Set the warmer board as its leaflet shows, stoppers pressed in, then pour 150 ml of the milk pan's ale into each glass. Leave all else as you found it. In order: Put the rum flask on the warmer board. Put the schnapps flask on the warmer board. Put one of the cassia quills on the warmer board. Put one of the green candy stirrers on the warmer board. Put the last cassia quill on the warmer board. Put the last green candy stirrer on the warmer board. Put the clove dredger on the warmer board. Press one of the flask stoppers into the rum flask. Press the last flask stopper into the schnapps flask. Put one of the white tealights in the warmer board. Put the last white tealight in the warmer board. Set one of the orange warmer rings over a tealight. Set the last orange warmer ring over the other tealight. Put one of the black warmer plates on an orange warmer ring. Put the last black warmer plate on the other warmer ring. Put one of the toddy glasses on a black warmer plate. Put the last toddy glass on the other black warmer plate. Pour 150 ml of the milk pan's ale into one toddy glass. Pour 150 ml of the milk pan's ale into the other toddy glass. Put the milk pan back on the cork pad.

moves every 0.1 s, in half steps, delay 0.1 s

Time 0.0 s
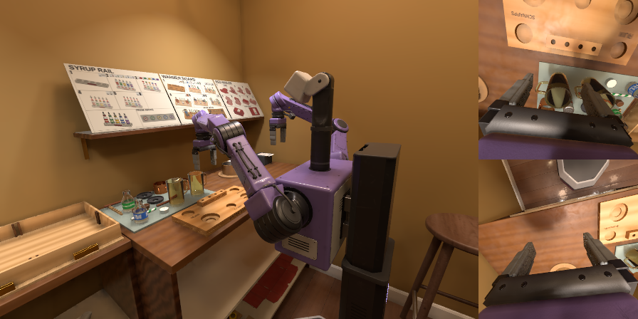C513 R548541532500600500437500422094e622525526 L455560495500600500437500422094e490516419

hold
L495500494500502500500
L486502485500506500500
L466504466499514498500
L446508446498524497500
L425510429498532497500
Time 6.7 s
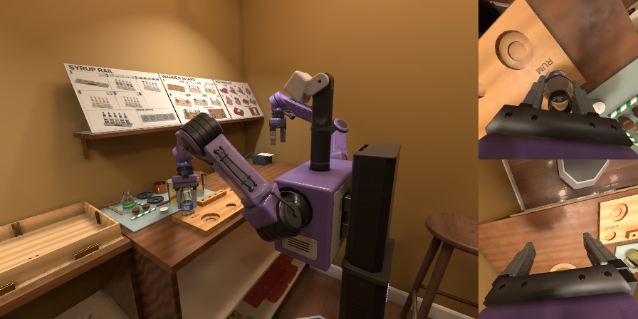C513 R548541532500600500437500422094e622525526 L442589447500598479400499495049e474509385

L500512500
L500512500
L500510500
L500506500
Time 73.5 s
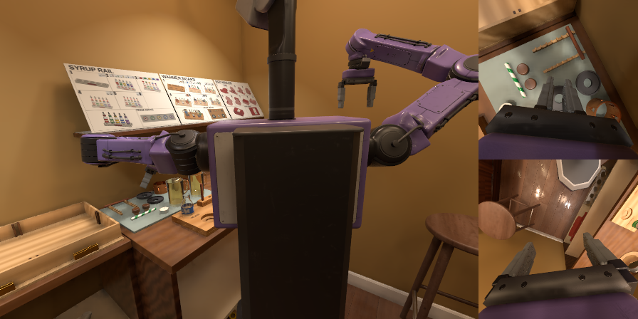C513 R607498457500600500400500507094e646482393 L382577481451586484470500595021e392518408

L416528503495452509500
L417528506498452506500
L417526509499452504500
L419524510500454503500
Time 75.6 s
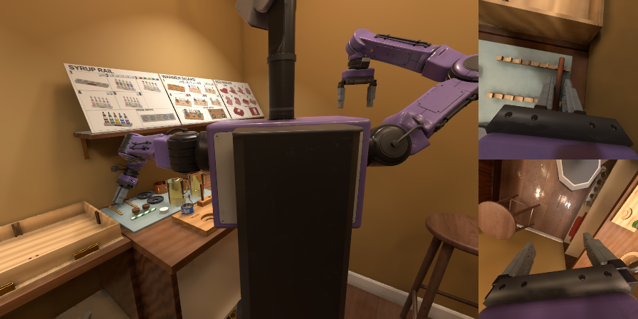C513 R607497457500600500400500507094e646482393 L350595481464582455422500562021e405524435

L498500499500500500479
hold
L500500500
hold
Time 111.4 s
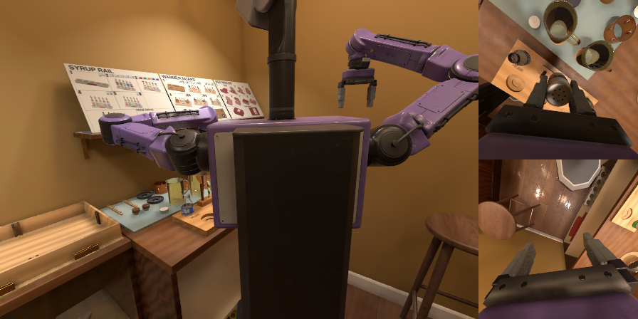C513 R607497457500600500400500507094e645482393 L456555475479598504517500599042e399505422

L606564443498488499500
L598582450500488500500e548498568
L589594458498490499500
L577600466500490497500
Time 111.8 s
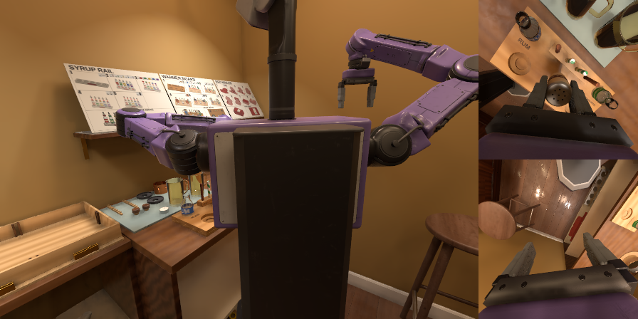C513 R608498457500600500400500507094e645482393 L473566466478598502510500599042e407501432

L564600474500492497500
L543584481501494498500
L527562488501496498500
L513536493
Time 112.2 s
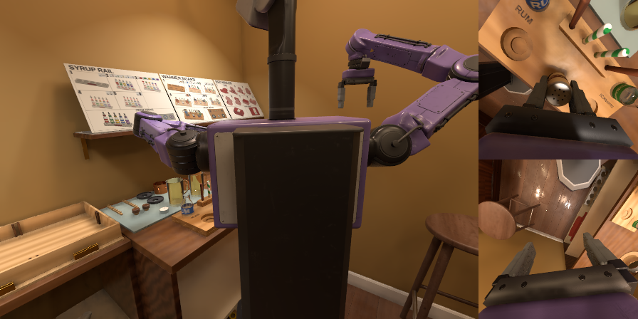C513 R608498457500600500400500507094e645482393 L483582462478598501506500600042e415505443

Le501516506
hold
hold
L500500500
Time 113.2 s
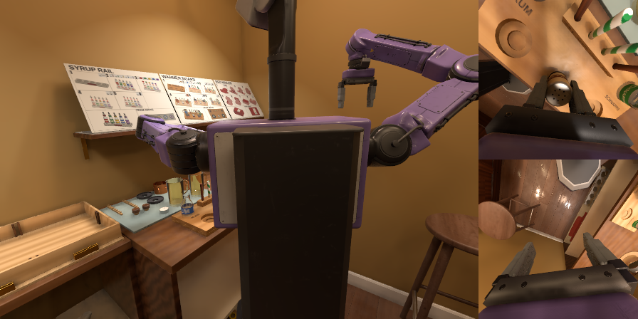C513 R607498457500600500400500507094e646482393 L484586462479598501505500600042e417508445

L501512498
L500512500
L500512500
L500512500
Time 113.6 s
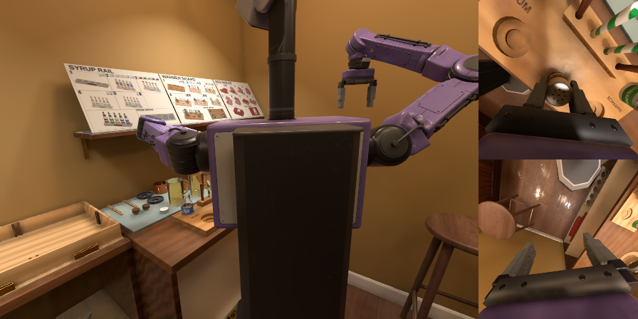C513 R607498457500600500400500507094e646482393 L484588461479598501505500600042e417509445

L500512500
L500510500
hold
hold
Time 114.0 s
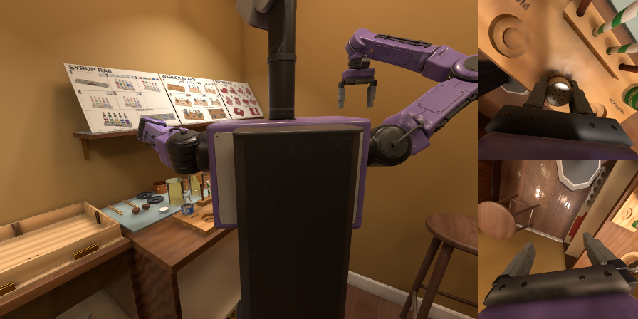C513 R607498457500600500400500507094e646482393 L484590462479598501505500600042e417510446

L500500500 B500500500
hold
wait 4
L500500500500500500512
hold
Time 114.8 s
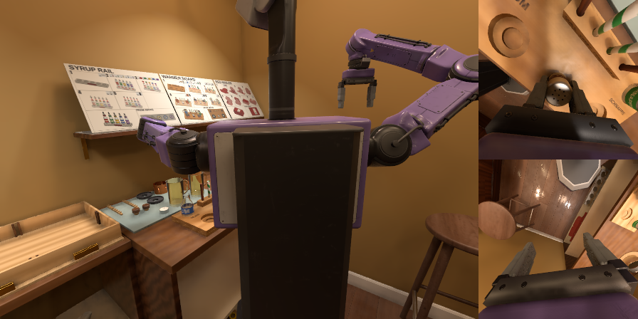C513 R607498457500600500400500507094e646482393 L484590462479598501505500600042e417510446

hold
hold
L501494498500498500500
L503482500498494499500
L506464499500488497500
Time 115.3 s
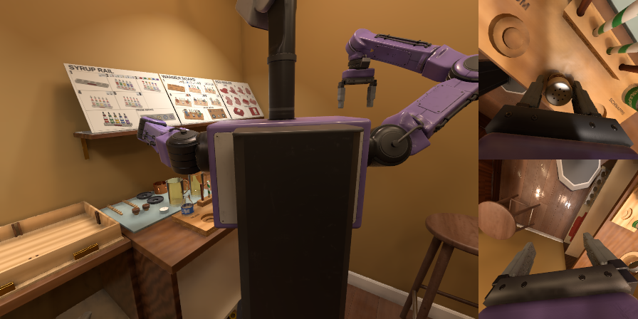C513 R607498457500600500400500507094e645482393 L484589462479598501504500600054e417509446

L506444499499480494500
L497430498501474493500
L472422493501472493500e457472451
L440424489501470493500e434486425
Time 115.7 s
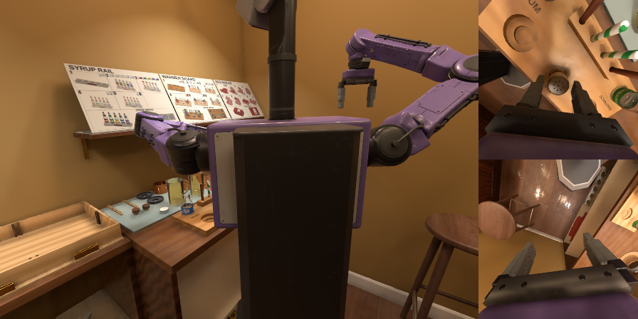C513 R608498457500600500400500507094e646482393 L485580461482598499493500600054e416505444

L409430487499468494500e417504402
L387442485501468496496e409526383
L373456484500470497500
L366470486500472497500
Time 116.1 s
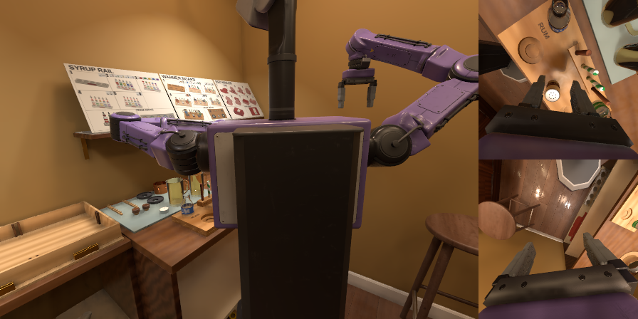C513 R607498457500600500400500507094e645482393 L470568460487599497475500597050e403504429

L362486488500474500500
L360502487499474502495
L359518489496476505500
L361530490497476508500
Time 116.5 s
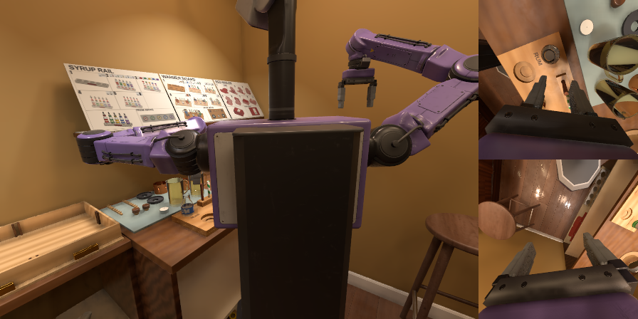C513 R607498457500600500400500507094e645482393 L447566458489599495460500592045e392517406

L361540493495478509500
L361546495494478511500
L360548497492478514500
L362550498489478517500
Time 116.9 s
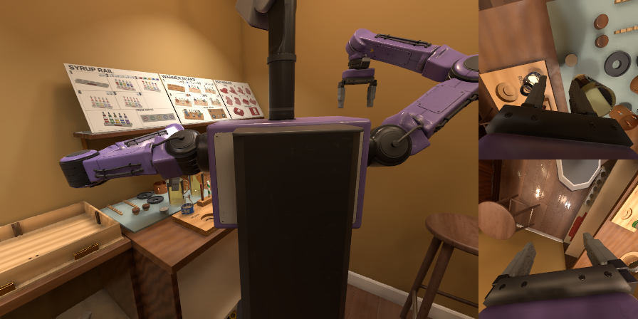C513 R607498457500600500400500507094e645482393 L424572457486599491448500586045e390529391

L362550498487480520500
L363550500486480522500
L368548500484482523500
L382542502483484522500
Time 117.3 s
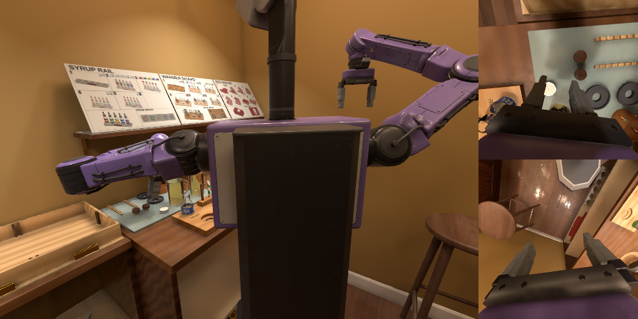C513 R607498457500600500400500507094e645482393 L401580457478596482438501579045e391532386

L408532504485488519500
L438522502489492514500
L466512501495496509500
hold
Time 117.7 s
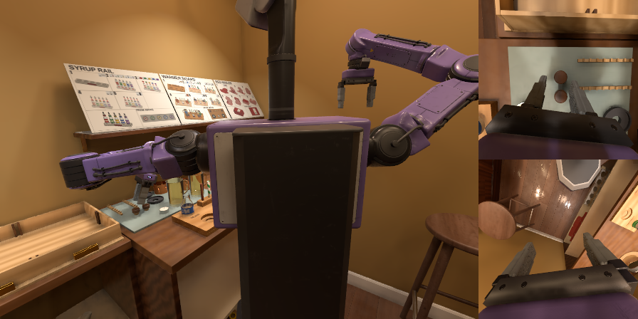C513 R607498457500600500400500507094e646482393 L387586458471592473433501574045e390530390

hold
hold
hold
L498510499
L495522496
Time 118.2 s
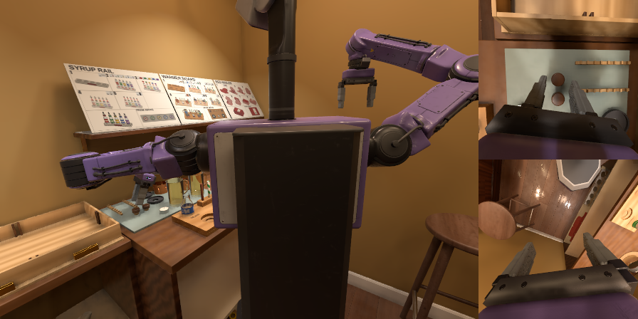C513 R607498457500600500400500507094e645482393 L386586458470591473433500574045e390530390

L493538492
L490548490
L489544491
L492534494
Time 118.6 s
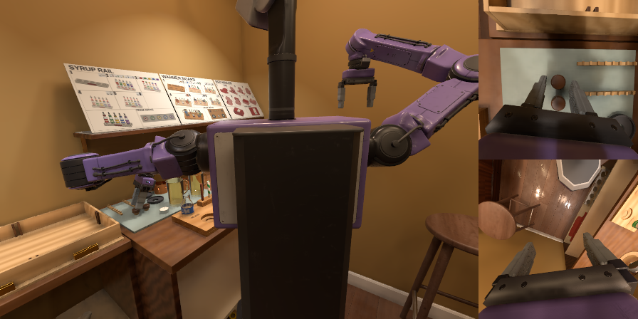C513 R607498457500600500400500507094e645482393 L385591457470591472433500574045e390531389

L495520496
hold
hold
L500500500500500500473
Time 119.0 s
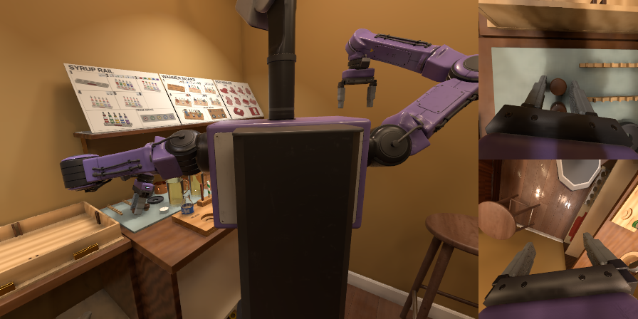C513 R607498457500600500400500507094e645482393 L383596456470591473433500574045e390531389

hold
hold
hold
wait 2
L508490499500498500500
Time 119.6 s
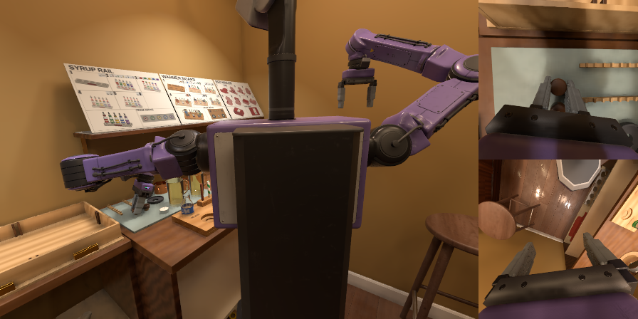C513 R607498457500600500400500507094e645482393 L383596456470591473433500574029e390531389

L518476496500494500500
L539456492500490500500
L559436490500484500500
L578422488500480500500
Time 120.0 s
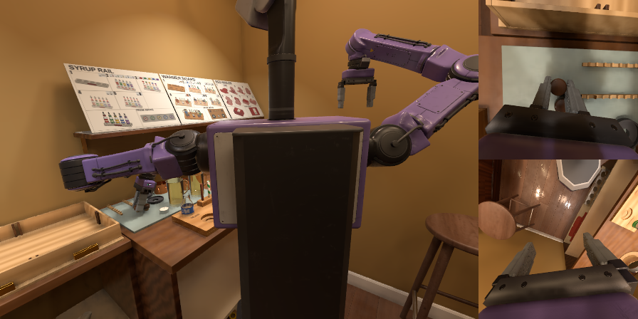C513 R607498457500600500400500507094e645482393 L387591456471591472430500571029e390531389

L590414486498478499500
L599416484497474500500
L606422484497472500500
L616434482497470500500
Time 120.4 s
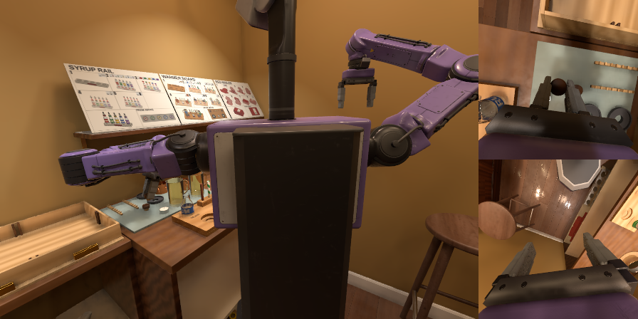C513 R607498457500600500400500507094e645482393 L402577453475592469421499561029e390528390

L622446481498468499500
L628464479498466499500
L630482477498466499500
L617498480498470499500
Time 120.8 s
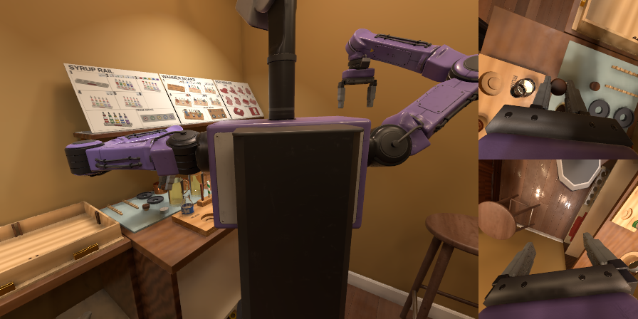C513 R607498457500600500400500507094e645482393 L423569450480591465411499546029e390523396

L600506482500476497500
L575510488500480497500
L555512492500484497500
L532510495
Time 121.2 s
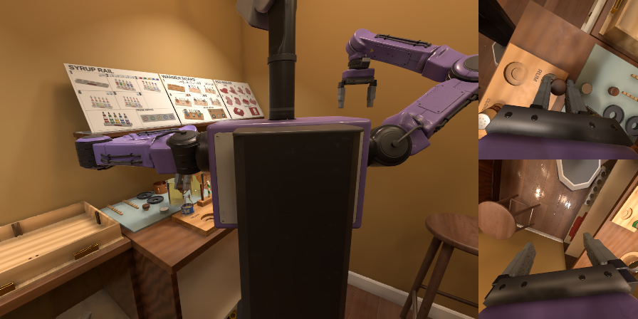C513 R608498457500600500400500507094e645482393 L439570447486591462406499533029e391520404

hold
hold
hold
hold
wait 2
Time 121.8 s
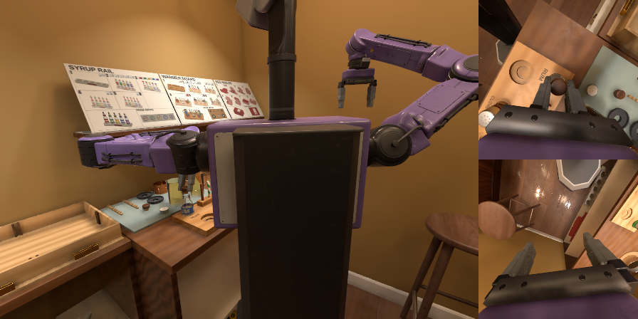C513 R607498457500600500400500507094e645482393 L441571447487591461405500531029e391520406

L500502500
L500504500499500502500
L500508500
L500510500
L500512500
L500512500
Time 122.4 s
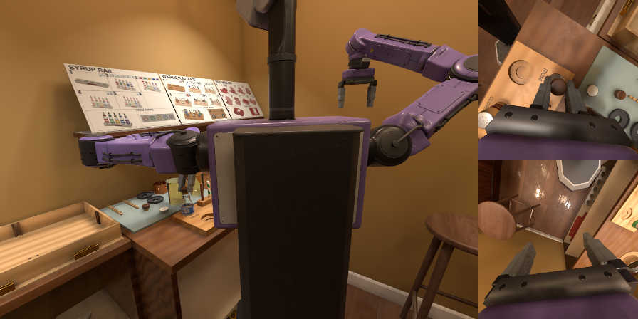C513 R607498457500600500400500507094e645482393 L441572447487591461405500531029e392520406

L500512500
L501510498
L500510500
L500510500
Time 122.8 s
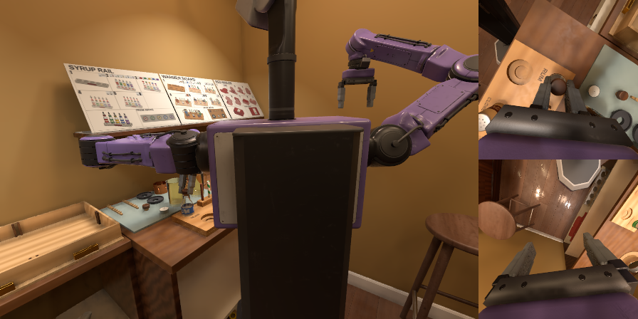C513 R607498457500600500400500507094e645482393 L441574447487591461405499531029e392520407

hold
hold
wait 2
L500504500
L500508500
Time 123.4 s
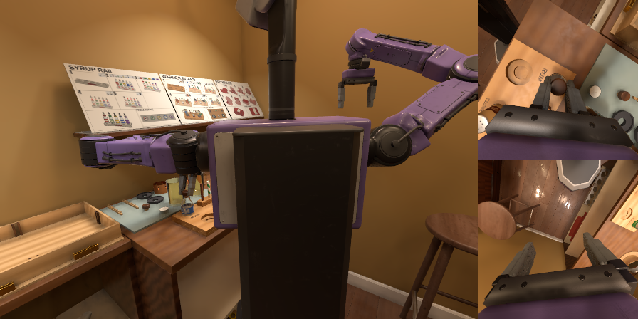C513 R607498457500600500400500507094e645482393 L441575447487591461405499531029e392520407

L500512500
L500514500
hold
hold
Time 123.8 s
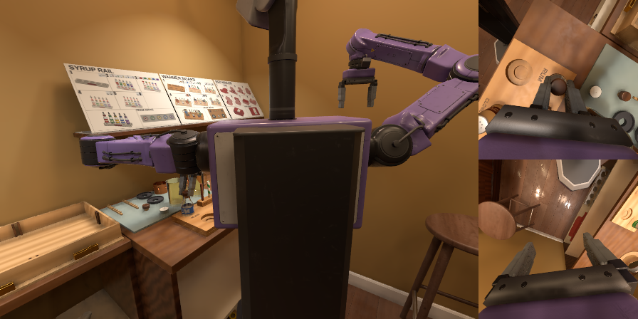C513 R608497456500600500400500507094e645482393 L442575447487591461405499531029e392520407

L497506500
L497500500
hold
hold
L500500500
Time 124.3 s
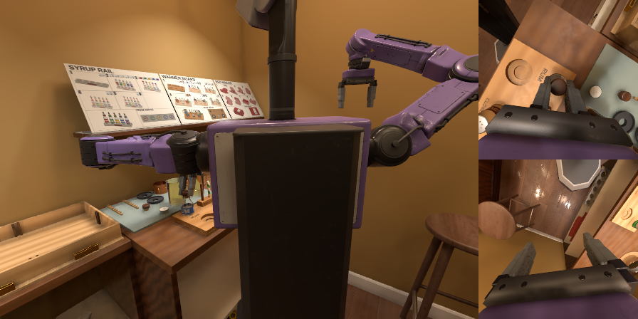C513 R607498457500600500400500507094e645482393 L442575447487591461405500531029e392520407

hold
hold
L500500500500500500513
hold
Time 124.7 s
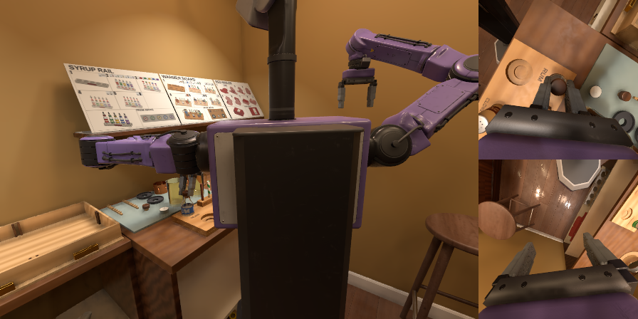C513 R608497457500600500400500507094e645482393 L442575447487591461405500531029e392520407

hold
hold
L500500500503500500500
L500502503507498498500
L502498504514496495500
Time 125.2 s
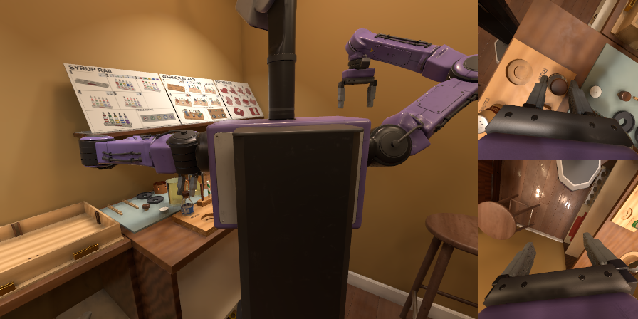C513 R607498457500600500400500507094e645482393 L442575447487591461405500531042e392520406

L504490508521494493500
L505474514526492493500
L506458518529488492500
L501454518526484493500
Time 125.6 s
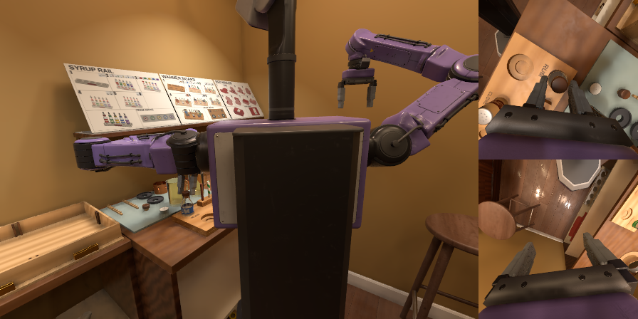C513 R607498457500600500400500507094e645482393 L442574448491595470404500528042e391521402

L492462517519484495500
L468480518511484499500
L437498522503484500500
L409516525497482500500
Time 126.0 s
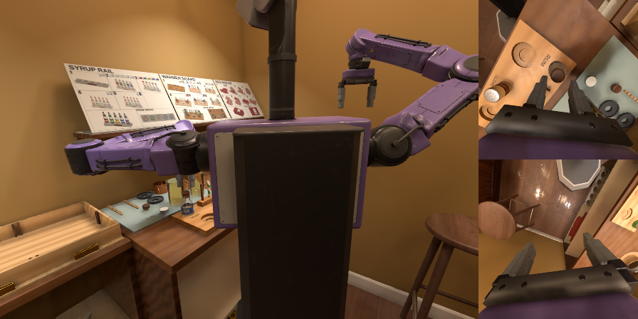C513 R608498456500600500400500507094e645482393 L441567451497598482402500519042e390522396

L389530528492482501500
L382542527489484501500
L379550527483486502500
L381554529483488502500
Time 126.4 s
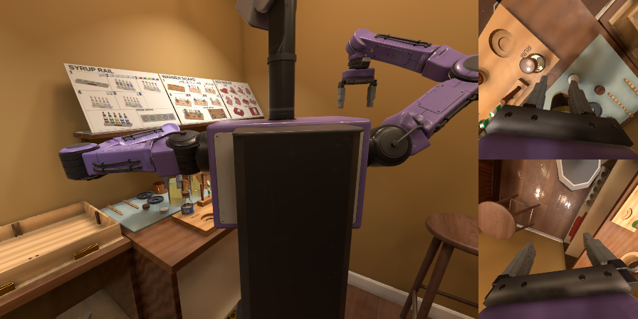C513 R607497457500600500400500507094e645482393 L424571456499598479400501509042e390524392

L383556533480488502500
L388554536480488502500
L395548540480488502500
L411538539483490502500
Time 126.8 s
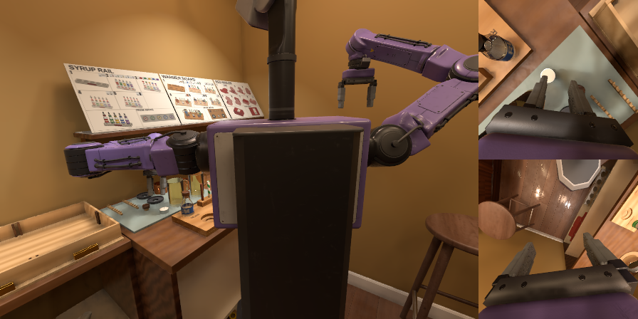C513 R607497457500600500400500507094e646482393 L405580461501595467400501501042e390523396

L434526532489492501500
L458516521493496502500
hold
L492502504
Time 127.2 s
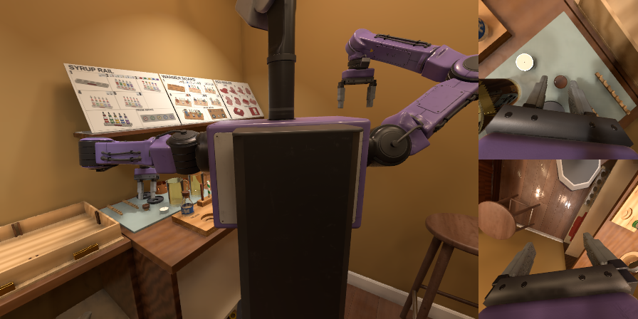C513 R607498457500600500400500507094e646482393 L392586467502591460400501496042e391521406

hold
hold
hold
L501510498
L501522493
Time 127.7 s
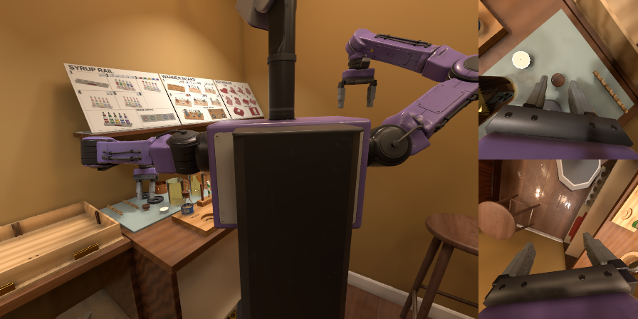C513 R607498457500600500400500507094e645482393 L391586467501591459400500496042e392521407

L500538490
L500546487
L500544490
L501534493
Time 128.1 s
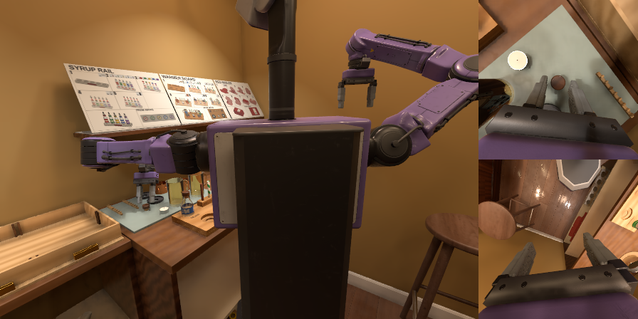C513 R607498457500600500400500507094e645482393 L391591466501591459400500496042e392521407

L501520496
hold
hold
L501500498500500500476
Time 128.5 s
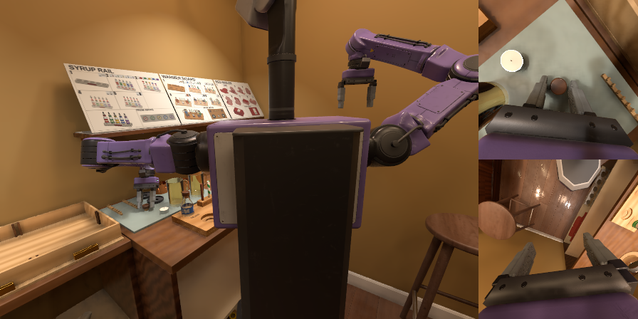C513 R607498457500600500400500507094e645482393 L391596465501591459400500496042e392522407

hold
L500500500
hold
hold
hold
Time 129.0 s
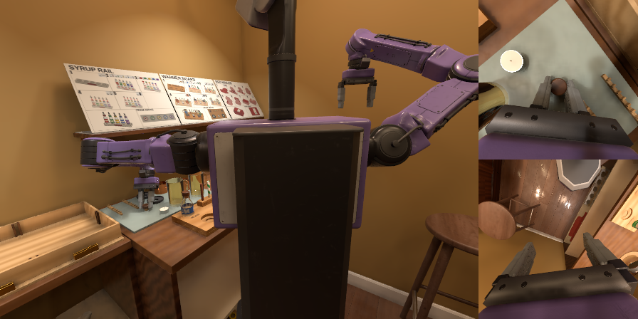C513 R607498457500600500400500507094e645482393 L391596465501591459400500496029e392522407

L502488497
L509476495
L528456484
L549442473
L576432465498498499500
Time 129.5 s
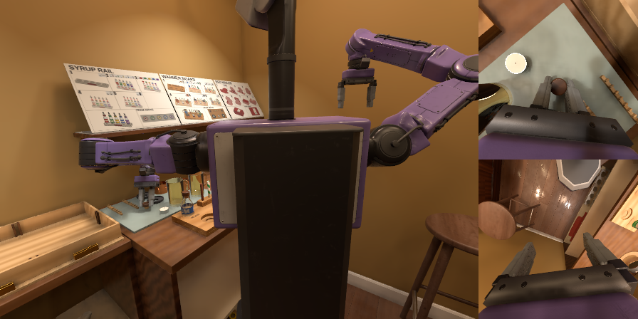C513 R607498457500600500400500507094e645482393 L393592464501591459400500496029e391522405

L594430464498498499500
L608432475
L615436489
L620440505
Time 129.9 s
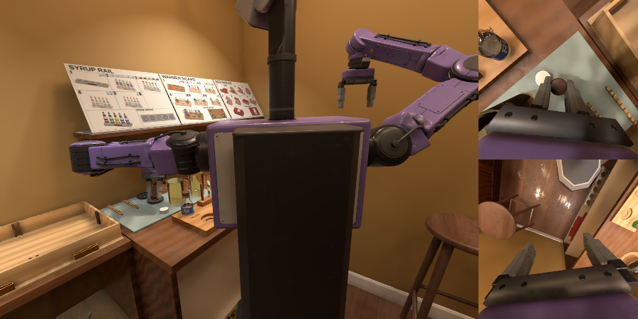C513 R607497456500600500400500507094e645482393 L407581459502592460400500495029e390523398

L622446519498498499500
L621450534
L621456544
L619462555e533468600
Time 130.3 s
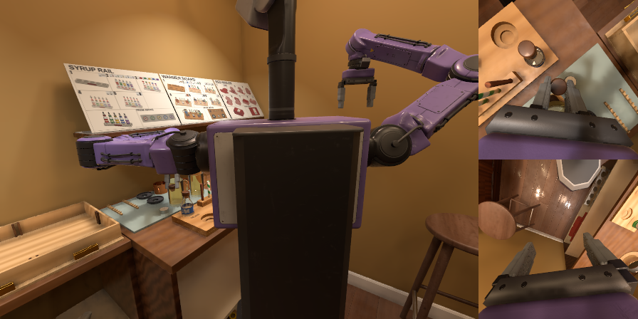C513 R607498457500600500400500507094e645482393 L427572461502591460400499495029e392519406

L616466563
L615472570
L613476576
L610480581
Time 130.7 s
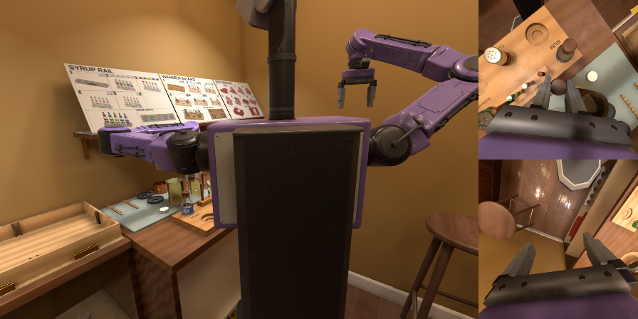C513 R607498457500600500400500507094e645482393 L446566471502591459400499495029e398514423

L607486584
L606494588e590488596
L605500590501500498500e600498593
L604510591
